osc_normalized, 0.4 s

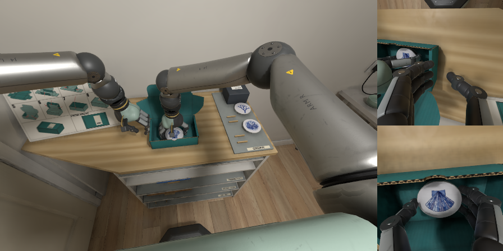R 575 -2 24, 6 1 -100, 3 100 1, 85, tips 0 -53 145, 23 45 147, 0 50 147, -23 44 147. L 561 137 103, 3 -22 -98, 2 98 -22, 26, tips 0 23 145, 23 -21 147, 0 -21 147, -23 -21 147. Base. Head -8 50. Camera 133 -10 609, 63 -9 -77, -14 -99 0

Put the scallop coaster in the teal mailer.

[0.004, -0.003, -0.008, 0.000, 0.000, 0.000, -0.11, 0.000, 0.000, 0.000, 0.000, 0.000, 0.000, 0.000, 0.000, 0.000, 0.000, 0.000, 0.000, 0.000, 0.002, 0.000, 0.000, 0.000, 0.000, 0.58, 0.000, 0.000, 0.000, 0.000, 0.000, 0.000, 0.000, 0.000, 0.000, 0.000, 0.000, 0.000, 0.000, 0.000, 0.000, 0.000, 0.000]
